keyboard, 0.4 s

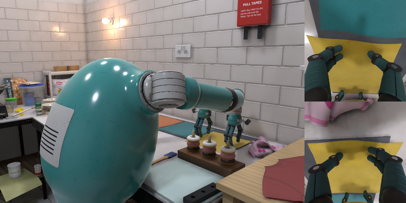R 408 456 1283, -1 100 1, -75 0 -66, 60, tips 0 -39 145, 12 38 147, -12 38 147. L 284 455 1433, -1 100 1, 75 0 66, 60, tips 0 39 145, 12 -39 147, -12 -38 146. Base. Camera 1246, 0 19 98, 100 2 0

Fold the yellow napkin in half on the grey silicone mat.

R> f10 L> f9 x1
